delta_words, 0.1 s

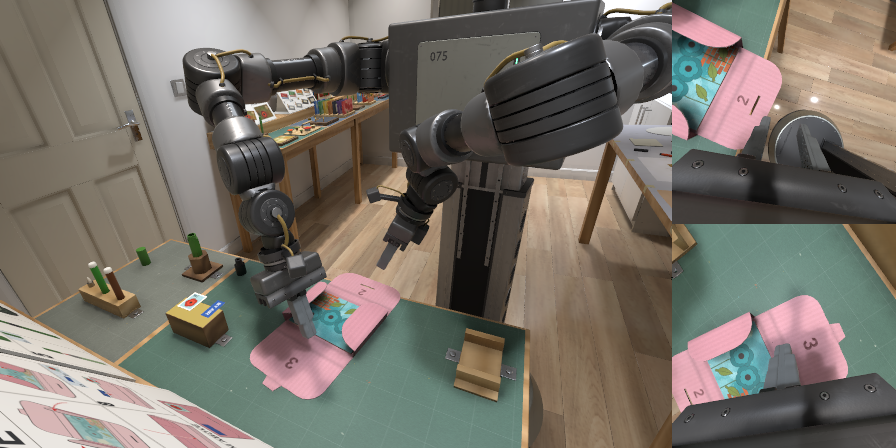R -82 416 421, 22 94 -27, -76 -1 -65, 0. L 77 413 618, -39 91 17, 41 0 91, 38. Camera 1265, -4 46 89, 100 8 0

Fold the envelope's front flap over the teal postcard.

R right 10 down 11 near 5 tipaway 1 ccw 10 open 1 L down 11 away 6 cw 10
